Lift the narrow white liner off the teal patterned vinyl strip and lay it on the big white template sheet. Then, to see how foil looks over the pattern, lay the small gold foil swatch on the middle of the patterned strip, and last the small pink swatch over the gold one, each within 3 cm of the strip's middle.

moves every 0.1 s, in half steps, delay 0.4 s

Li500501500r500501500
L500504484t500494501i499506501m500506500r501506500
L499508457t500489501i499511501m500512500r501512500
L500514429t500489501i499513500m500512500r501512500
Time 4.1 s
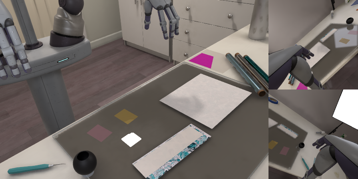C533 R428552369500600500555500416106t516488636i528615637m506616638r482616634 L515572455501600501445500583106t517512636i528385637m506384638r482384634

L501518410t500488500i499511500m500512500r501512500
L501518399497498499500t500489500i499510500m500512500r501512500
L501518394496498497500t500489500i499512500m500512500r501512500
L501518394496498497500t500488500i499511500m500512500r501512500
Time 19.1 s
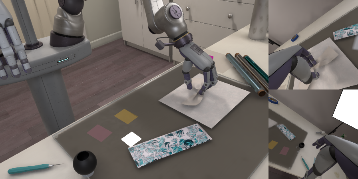C533 R428552369500600500555500416106t516488636i528615637m506616638r482616634 L544607415499600501420499560031t516472637i525424638m505424638r486426634

L404500459500508500500
L404506459500508500500
L404506459500508500500
L401506459500508500500
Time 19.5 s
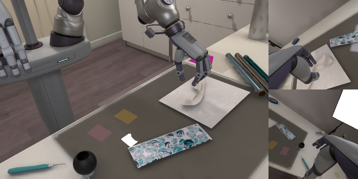C533 R428552369500600500555500416106t516488636i528615637m505616638r482616634 L532598410499600501421499562028t516471637i524426638m506426638r486426634

L404504459500508500500
L407504460500506500500
L414506465500504500500
L429516471500504500500
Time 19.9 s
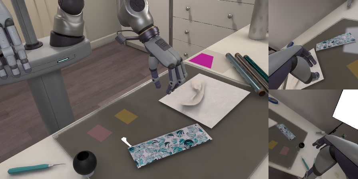C533 R428552369500600500555500416106t516488636i528615637m505616638r482616634 L511599401500600500425500566027t516470637i524427638m506426638r486426634

L443524477
L466532484501502502500
L487532493
L497522499
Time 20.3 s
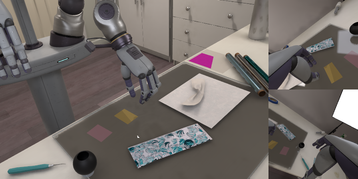C533 R428552369500600500555500416106t516488636i528615637m505616638r482616634 L491600393500600500428500569027t516470637i524427638m506426638r486426634

hold
hold
hold
L500512500
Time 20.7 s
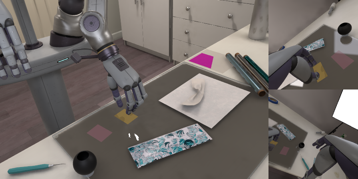C533 R428552369500600500555500416106t516488636i528615637m506616638r482616634 L485606390500600501429499570027t516470637i524427638m505426638r486426634

L500524500
L501528502
L501522502
L500512500
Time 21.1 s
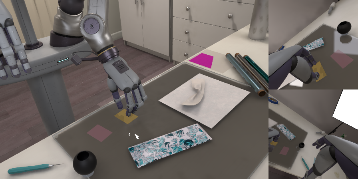C533 R428552369500600500555500416106t516488636i528615637m505616638r482616634 L485608390500600501429499570027t516470637i524427638m506426638r486426634

Lm500499500
hold
hold
Lt500495500i500504500m500503501r500504500
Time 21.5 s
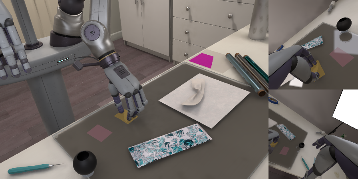C533 R428552369500600500555500416106t516488636i528615637m506616638r482616634 L485611390500600500429500570027t516471637i524428638m505427637r486426634

Lt500494500i500505500m500504501r500505500
Lm500504500
Lt500493500i499505500m500505500r500505500
Lt500493499i500505500m500505500r500505500
Lt500493499i500505500r500505500
Lt500493499i499506500m500505500r500505500
Li499505500m500504501r500505500
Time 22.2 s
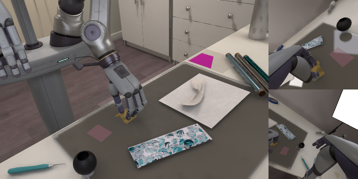C533 R428552369500600500555500416106t516488636i528615637m505616638r482616634 L485611390500600500429500570019t516468637i524432638m505432638r487431634

Lt501494500i499506500m500504500r500505500
Lt501495500i499506500m500505500r500505500
Lt501494500i499506499m500505500r500505500
Lt501493499i499506498m500505500r500505500
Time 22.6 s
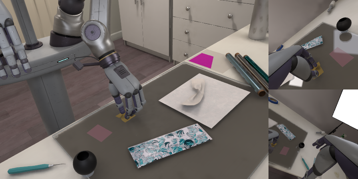C533 R428552369500600500555500416106t516488636i528615637m505616638r482616634 L485611390500600500429500570008t516462637i523438638m506438638r487437634

Lt501492499m500505500r500505500
Lt501491499m500504500
Lt501493498i500502499m500501499
L498512501t501488496i500505498m500502498r500501500
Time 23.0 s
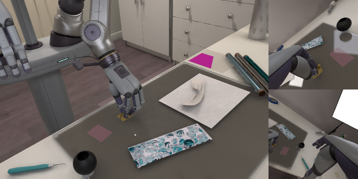C533 R428552369500600500555500416106t516488636i528615637m505616638r482616634 L485611390500600500429500570001t516460638i523443638m506443638r488442634

Lt501488496i499507498m500503498
hold
hold
hold
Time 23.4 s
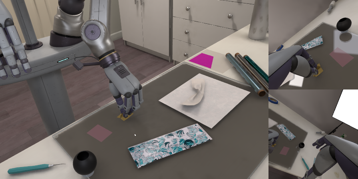C533 R428552369500600500555500416106t516488636i528615637m505616638r482616634 L485611390500600500429499570000t516459638i523444638m505445638r488447634

L498494501
L498476501
L500456500
L500454500
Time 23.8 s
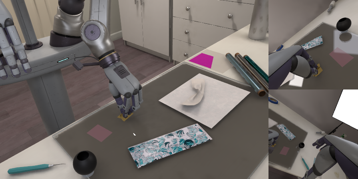C533 R428552369500600500555500416106t516488636i528615637m506616638r482616634 L485611390500600500429499570000t516458638i523445638m506446638r488447634

L500470500
hold
hold
L513486486
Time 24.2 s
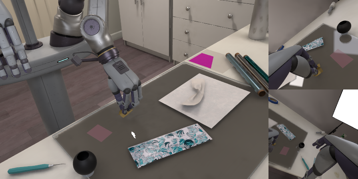C533 R428552369500600500555500416106t516488636i528615637m505616638r482616634 L485606390500600501429499570000t516458638i523445638m505447638r488447634

L528476468500502500500
L545482450500504500500
L560496435500506500500
L570500424500508500500
